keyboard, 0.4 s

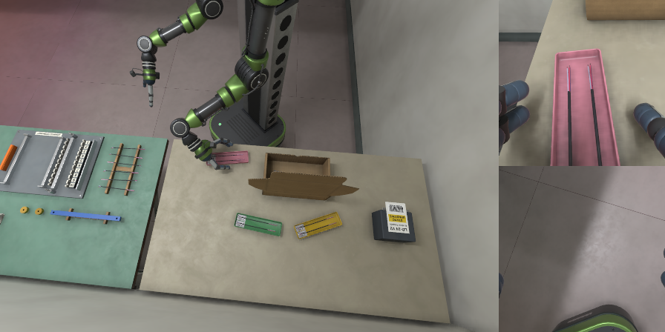R -536 1016 787, -35 90 -26, -35 14 93, 126, tips 0 -75 146, 12 74 147, -12 74 147. L -105 955 409, 79 62 6, -5 15 -99, 86, tips 0 52 145, 12 -51 147, -12 -51 147. Base. Camera 995, -1 94 35, 100 1 0

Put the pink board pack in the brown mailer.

L> d4 f14 w1
